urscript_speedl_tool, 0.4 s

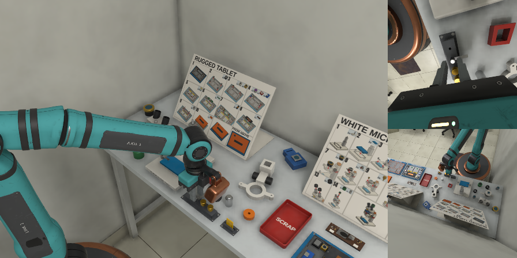R -18 884 764, 0 100 0, 70 0 71, 24. Base. Camera 934, -2 62 78, 100 3 0

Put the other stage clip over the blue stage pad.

speedl(in_tool([0.002, 0.000, 0.020, 0.00, 0.00, 0.00]), a=5)
rq_move(209)
set_base([0.000, 0.000, 0.000])
